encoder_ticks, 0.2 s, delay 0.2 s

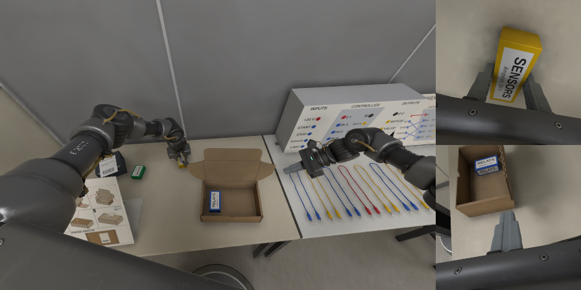R joints 71 33 -89 64 -59 38 20, 567 -171 954, -17 75 -64, 97 23 0, 0. L joints 74 26 -120 60 -44 -13 -21, 635 350 803, 27 16 -95, -50 87 0, 44. Torso joints 849. Base. Camera 127 18 1543, 65 16 -74, 23 -97 0
2858,2423,1039,2773,1374,2480,2280,0,2891,2342,678,2735,1545,1904,1814,44,849,0,0,2048

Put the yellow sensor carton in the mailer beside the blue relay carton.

2856,2423,1039,2773,1375,2479,2279,0,2927,2356,667,2785,1525,1900,1843,2,850,0,0,2048
